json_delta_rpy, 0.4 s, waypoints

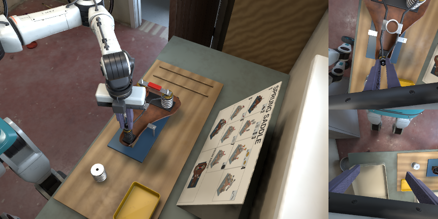R 342 -7 388, 0 0 -100, 0 100 0, 128. L 390 389 163, 1 0 -100, 85 53 0, 14. Base. Camera 746 100 870, -34 47 -81, 79 61 2

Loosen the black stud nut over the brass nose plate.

{"right": {"position": {"x": -0.1, "y": 0.4, "z": 0.4}}, "left": {"position": {"x": -0.2, "y": 0.6, "z": 0.1}, "rotation": {"roll": -0.3, "pitch": 0.5, "yaw": 53.8}, "grip": 0.00}, "base": {"forward": -0.2, "left": 0.0, "turn_left": 0.0}}
